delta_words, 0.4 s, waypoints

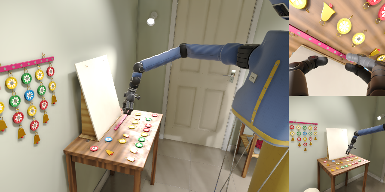R -117 637 1318, -27 95 -18, 31 -9 -95, 47, tips 0 -35 159, 15 34 160, -15 34 160. Base. Camera 720, 2 35 94, 100 -6 0

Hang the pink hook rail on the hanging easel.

R left 24 down 39 away 16 open 1t500500500i500500500m500500500 B500500500
